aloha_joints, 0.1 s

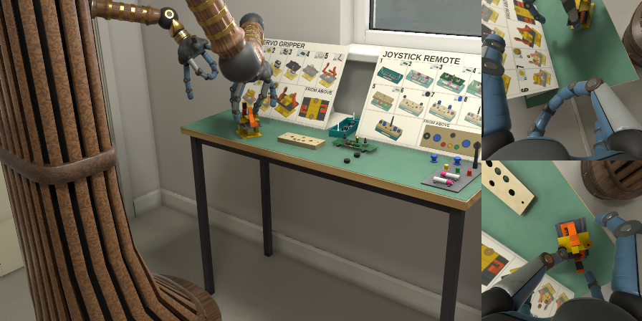R joints 15 26 -58 86 23 -99 -52, 611 17 85, 0 0 -100, -11 99 0, 71, tips 0 4 176, 95 0 179, 0 95 179, -94 0 179. L joints 76 59 -108 95 86 -49 39, 656 286 148, 26 -56 -79, -91 -42 0, 0, tips 0 8 162, 131 0 169, 0 -8 162, -131 0 169. Torso joints 491. Base. Camera -637 -1315 629, 61 70 -37, 74 -67 -6
[1.320, 1.031, -1.886, 1.651, 1.503, -0.853, 0.680, 0.00, 0.000, 0.008, 0.162, 0.131, 0.000, 0.169, 0.000, -0.008, 0.162, -0.131, 0.000, 0.169, 0.257, 0.462, -1.010, 1.494, 0.394, -1.733, -0.909, 0.36, 0.000, 0.004, 0.176, 0.095, 0.000, 0.179, 0.000, 0.095, 0.179, -0.094, 0.000, 0.179, 0.491, 0.000, 0.000, 0.000]

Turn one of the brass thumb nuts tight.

[1.319, 1.031, -1.886, 1.650, 1.503, -0.853, 0.680, 0.00, 0.000, 0.007, 0.161, 0.131, 0.000, 0.168, 0.000, -0.006, 0.161, -0.131, 0.000, 0.169, 0.203, 0.425, -0.918, 1.487, 0.339, -1.740, -0.498, 0.38, 0.000, 0.000, 0.179, 0.095, 0.001, 0.179, 0.000, 0.094, 0.179, -0.095, 0.000, 0.178, 0.490, 0.000, 0.000, 0.000]
